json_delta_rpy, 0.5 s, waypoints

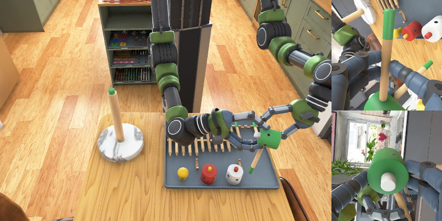R 717 -105 1211, 60 80 -7, 13 -18 -98, 42, tips 0 -29 145, 12 30 146, -12 29 146. L 668 -45 1170, -23 -82 -52, 67 26 -70, 5, tips 0 10 143, 12 -12 146, -12 -12 146. Base. Camera 1083 -509 1762, -68 23 -69, 31 95 0

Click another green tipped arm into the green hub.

{"right": {"position": {"x": 1.8, "y": -2.7, "z": 1.9}, "rotation": {"roll": 0.1, "pitch": -0.3, "yaw": -0.5}, "grip": 0.21, "thumb": {"thumb_x": 0.0, "thumb_y": 29.2, "thumb_z": -10.6}, "index": {"index_x": 0.0, "index_y": -26.0, "index_z": -8.5}, "middle": {"middle_x": 0.0, "middle_y": -24.9, "middle_z": -8.2}}, "left": {"position": {"x": 3.6, "y": -0.6, "z": 1.5}, "rotation": {"roll": 0.1, "pitch": 0.2, "yaw": -0.3}, "grip": 0.05, "thumb": {"thumb_x": 0.0, "thumb_y": 1.8, "thumb_z": 0.1}, "index": {"index_x": 0.0, "index_y": -1.7, "index_z": 0.2}, "middle": {"middle_x": 0.0, "middle_y": -1.8, "middle_z": 0.1}}, "base": {"forward": 0.1, "left": 0.1, "turn_left": 0.0}}
